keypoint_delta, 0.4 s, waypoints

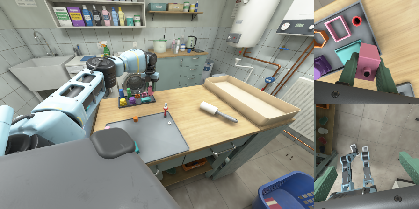R 328 129 -43, 0 100 0, 68 0 -73, 110. L -45 376 657, 1 100 0, 94 0 -34, 29. Base. Head 47 38. Camera 472, 0 62 79, 100 0 0

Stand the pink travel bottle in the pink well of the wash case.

R501500500500501500500501500 L501500500494500502505500498 B570449566
